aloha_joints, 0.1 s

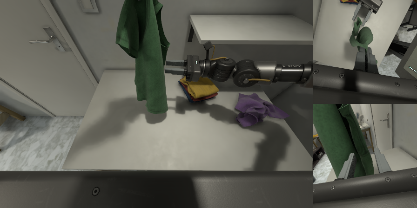R joints 95 47 -114 116 16 15 -96, 514 -49 288, 14 99 -4, 99 -14 0, 41. L joints 154 7 -117 80 -61 67 -86, 463 35 517, 4 -26 -97, -99 -16 0, 3. Torso joints 667. Base. Head 0 54. Camera 123 0 573, 58 0 -81, 0 -100 0
[2.684, 0.125, -2.037, 1.401, -1.067, 1.162, -1.493, 0.02, 1.654, 0.820, -1.990, 2.019, 0.284, 0.257, -1.680, 0.38, 0.667, 0.000, 0.000, 0.000, 0.000, 0.951]

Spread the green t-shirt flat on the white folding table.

[2.684, 0.126, -2.037, 1.401, -1.067, 1.162, -1.493, 0.04, 1.644, 0.778, -1.976, 2.010, 0.283, 0.220, -1.677, 0.38, 0.667, 0.000, 0.000, 0.000, -0.001, 0.949]
